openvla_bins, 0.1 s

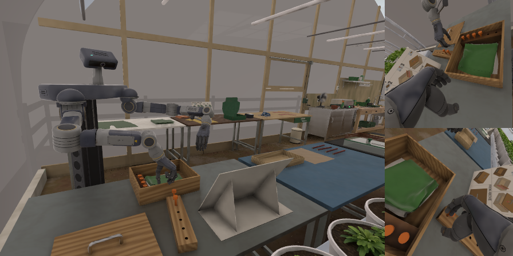R -136 257 922, -19 97 15, 88 10 47, 35, tips 14 22 124, 24 72 125, 6 72 125, -10 40 66, -21 39 60. L 49 120 1211, -4 97 23, 30 -21 93, 58, tips 15 -10 124, 21 -83 125, 4 -84 125, -13 -84 122, -28 -85 109. Base. Camera 589, 3 -97 -23

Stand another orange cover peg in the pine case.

141 132 117 128 128 128 93 128 128 128 128 128 128 128 128 128 128 128 128 128 128 128 128 128 128 128 128 128 156 128 128 128 128 128 128 128 128 128 128 128 128 128 128 128 128 128 128
